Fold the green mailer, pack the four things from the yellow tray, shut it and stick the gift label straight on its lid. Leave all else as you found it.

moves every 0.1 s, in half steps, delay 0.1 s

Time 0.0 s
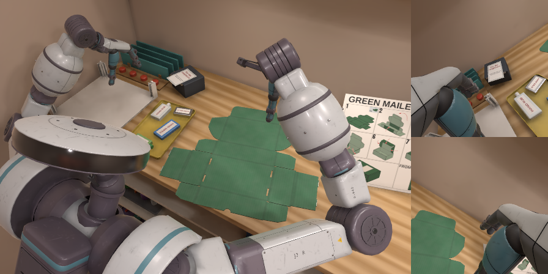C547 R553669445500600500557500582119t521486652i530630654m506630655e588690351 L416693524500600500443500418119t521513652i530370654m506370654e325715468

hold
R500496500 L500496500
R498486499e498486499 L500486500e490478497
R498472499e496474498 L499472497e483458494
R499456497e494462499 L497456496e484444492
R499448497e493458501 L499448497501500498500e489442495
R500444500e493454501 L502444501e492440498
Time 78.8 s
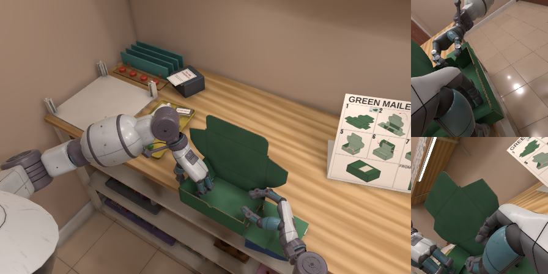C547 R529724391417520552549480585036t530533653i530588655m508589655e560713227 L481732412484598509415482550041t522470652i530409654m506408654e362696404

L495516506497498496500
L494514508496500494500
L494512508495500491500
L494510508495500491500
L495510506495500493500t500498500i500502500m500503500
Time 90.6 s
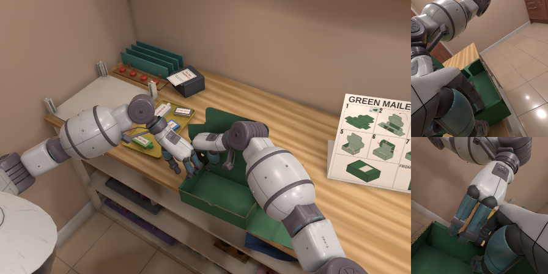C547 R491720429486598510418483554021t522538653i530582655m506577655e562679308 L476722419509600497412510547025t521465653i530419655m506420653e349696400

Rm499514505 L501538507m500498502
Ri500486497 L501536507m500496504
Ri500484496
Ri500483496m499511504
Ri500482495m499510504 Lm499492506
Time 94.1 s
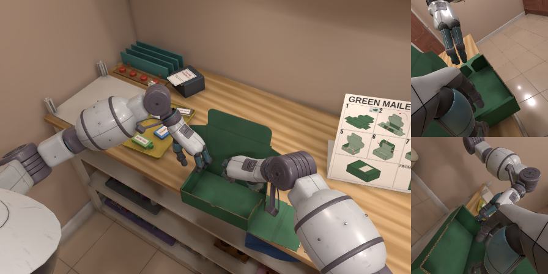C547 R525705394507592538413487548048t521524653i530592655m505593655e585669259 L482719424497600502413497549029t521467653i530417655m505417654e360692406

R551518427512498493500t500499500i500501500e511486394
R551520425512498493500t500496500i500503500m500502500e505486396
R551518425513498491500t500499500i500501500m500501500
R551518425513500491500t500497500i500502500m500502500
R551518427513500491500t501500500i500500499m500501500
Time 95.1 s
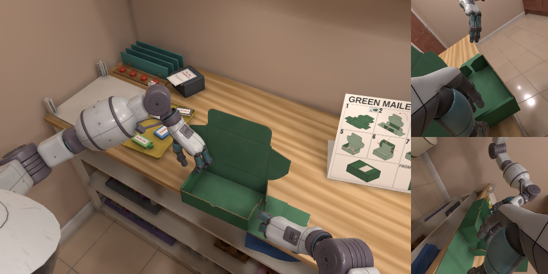C547 R548712361518581557411489544076t521510653i530606655m505606655e584657212 L482718424497600502413497549030t521467653i530417655m505417654e360692406

Rt500491500i500509500m500509500
hold
hold
R501500498
R501500498 L499498497
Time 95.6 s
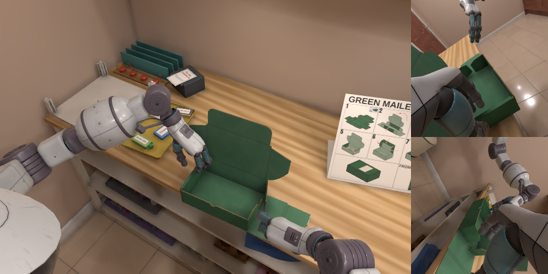C547 R548713362518581556411489544090t521503653i530613655m505613655e584658212 L482719424497600502413496549030t521467653i530417655m505417654e360692406

L499498497
L499498497
hold
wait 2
L503502495503496504500t500503500i500497499m501497500
L505504489503492508500t500502500i500498499m501498500
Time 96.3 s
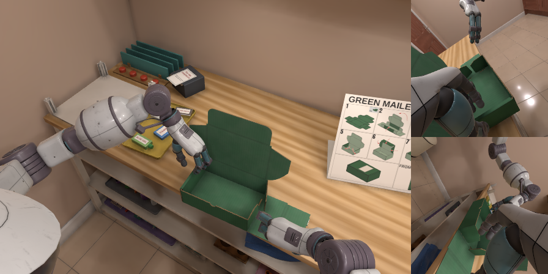C547 R549713361518581556411489544090t521503653i530613655m505613655e584657212 L482718423497600502413496548030t521467653i530417655m505417654e360691406

L509502486505492509500t500505500i500495500m500495501
R499500506t500502500m500499500 L508504488505492509500t500502500i500498500m500498500
R489500546492500507500t500501500i500501500m501500500 L507508490505492509500t500504500i500496500m500496500
R479500590485502517500t500506500i500498500m501498499e515544607 L506518492503492508500t500501500i500499500m500499500
R475500617480504524500t500501500i500500499m500499500 L504538497t500504500i500496500m500496500
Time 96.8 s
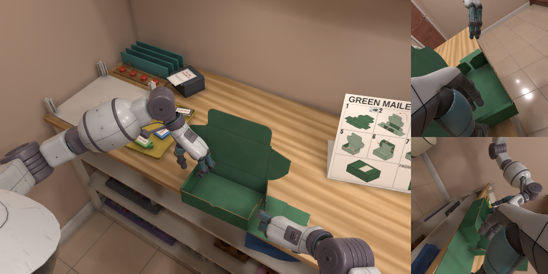C547 R547712367515583554411487544089t521504653i530613655m506613655e585662222 L483719420489599505410487542040t521472653i530412654m506412654e363691407

R475500621480504524500t500503500i500497500m500496500 L501556503t500502500i500499500m500498500
R473498618481504522500t500503500i500495500m500495500 L497560501t501505500i500496500m500496500
R472500613482504520500t500504500i500494500m500495500 L498558499t501502500i500499500m500499500
R478516596485504517500t500504500m500495500e485526615 L499554497t500504500i500496500m500496500
R482538575489504515500t500501500i500499500m500499500e481528586 L500548500t500505500i500495500m500495500
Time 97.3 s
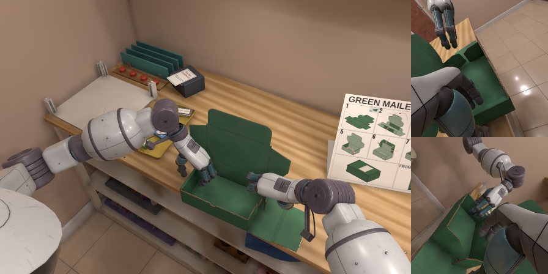C547 R540713396498593538416478550077t521510653i530607655m506607655e584673257 L483733420487599505410486540048t522476653i530408654m506408654e362696404

R484562543494502508500t500509500i500494500m500497500e482530547 L500540500
R480574515501498503500t500499500i500499500m500499500e485534517 L501532498
R466554502506492496500t500507500i500494500m500496500 L498522499502500501500
R451526505510488494500t500497500i500501500m499500500 Li500496501
R444508520512486493500m500501500 Li500495501m500498501
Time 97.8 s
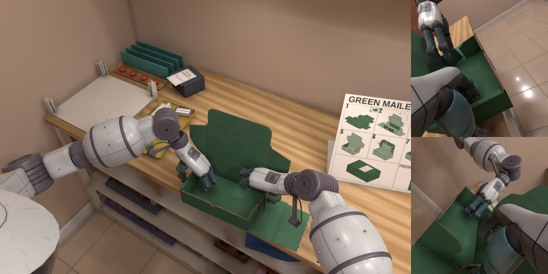C547 R533726404494593536416476548067t521515653i530602655m506603655e580679265 L484739420489599505409488540055t521481653i530407654m506404654e361698402

R446506530514484493500 Li500494502m500497501
R459504540516480494500 Li500493502
R472502549516476494500 Li500493502m500497501
R487504549513476495500 Li500492501
R497502543511480496500e484508543 Li500491501
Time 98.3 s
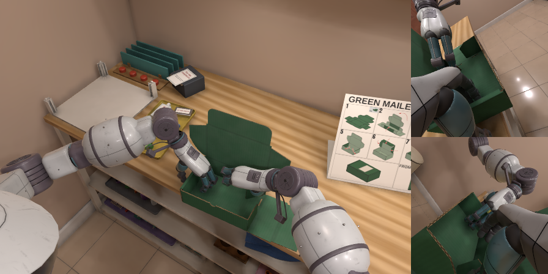C547 R522726414491588547407476527073t522511653i530604655m506604655e575685275 L484738420489599505409489541056t521481653i530406655m506403655e361698402

R501502525
Li500490501
R503502504
Rt497501499 Li501489500
hold
L498526499
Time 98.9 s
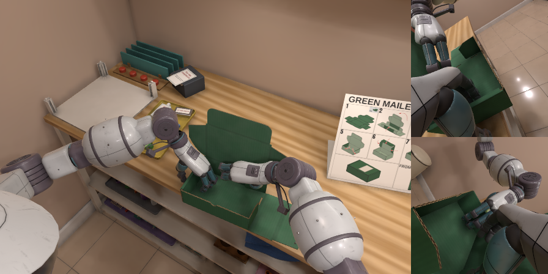C547 R522727417490587549406476523072t523511653i530604655m506604655e574685278 L484738420490599505409489541057t521481653i530405654m506402654e361698402

Rt496501500 L499530497i501489501
R502502505500498500500 Li501488501
R505502509t496501500 L498530499
R506502512 Li501487502
R505502507499502502500 Li501486502
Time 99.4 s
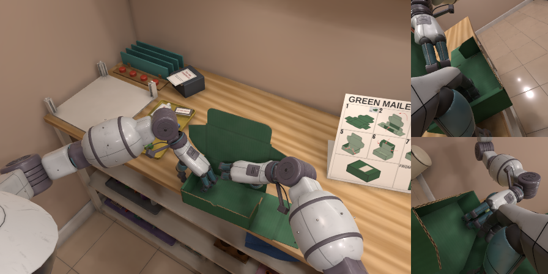C547 R522726417489587549406476522072t522512653i530604655m506604655e574685279 L484739420490599505409489540057t521481653i530405654m506402654e361699402

R501502479492512503500t496500500 L499526497
R497502450484524506500t496501500i500499500m500499500 L499524497i501486501
R496502449479528512500 L499520497i501486501
R495502469477528516500t501501500 L499516497m499500501
R495506487476528517500t502501500i500499500m500499500e510482489 Li501486500
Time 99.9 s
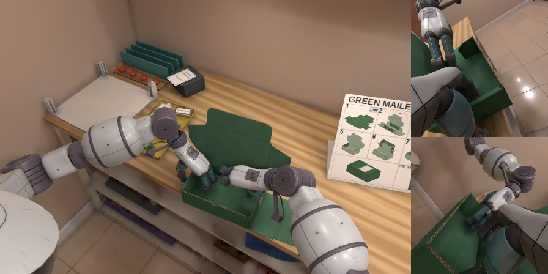C547 R521727408491592538414474543070t519513653i530603655m506604655e578683271 L483738420490599505409489540059t521481653i530403655m506401655e361698402

R494506490476528517500t503501500i500499500m500499500 Li501486500
R497504488476528517500t502504500i500497500m500498500 Lm500501500
R496504485476528517500t501501500i500499500
R495504487476528517500i500499500 Li501490500
R493508483477526516500 Lm500501499
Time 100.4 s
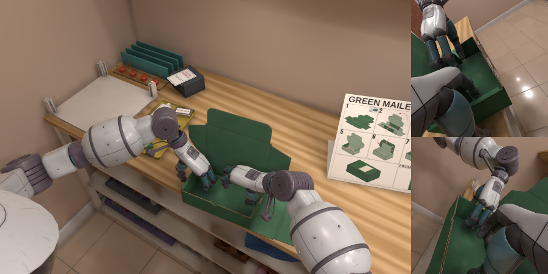C547 R519728404484596521432474568066t521515653i530601655m506602655e580679269 L483738420489599505409488541060t521481653i530400655m505402655e361698402

R485512471484518510500 Li501491500
R479514457493508505500
R476514453e508496464 Li500492501
R478510458 Li500493501
R482506469
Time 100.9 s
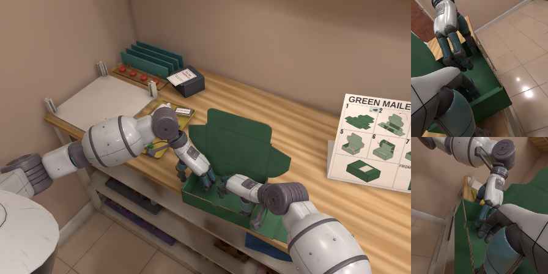C547 R514730394481597516439476575066t521515653i530601655m506602655e581678262 L484738420489599505409488541059t521481653i531400655m505403654e361698402

R485506475 Li500494500
R488504479 Li499495500
R490504480 Li499497500
R493504486t502498501 Li498498500
Li498499500
